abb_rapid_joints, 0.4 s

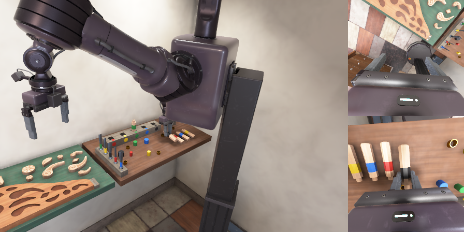R joints 59 75 -108 95 -48 -5 -50, 295 -410 52, -12 7 -99, 39 92 2, 25. L joints 146 55 -143 116 -75 24 140, 426 307 400, 0 0 -100, 0 -100 0, 110. Torso joints 897. Base. Camera -122 764 765, 28 -86 -43, -93 -36 9
T_ROB_R: MoveAbsJ [59.3,75.0,-108.3,94.7,-47.9,-5.0,-49.9], vmax, fine, tool0;
T_ROB_R: g_MoveTo 24.7;
T_ROB_L: MoveAbsJ [146.3,55.3,-143.4,116.0,-74.7,24.1,139.7], vmax, fine, tool0;
T_ROB_L: g_MoveTo 110.0;
Set_torso [897.2];
Set_base [0.0,0.0,0.0];

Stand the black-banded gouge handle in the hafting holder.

T_ROB_R: MoveAbsJ [58.1,86.0,-108.0,105.7,-32.2,-15.7,-59.3], vmax, fine, tool0;
T_ROB_R: g_MoveTo 12.7;
T_ROB_L: MoveAbsJ [146.2,55.2,-143.4,115.8,-74.6,24.1,139.6], vmax, fine, tool0;
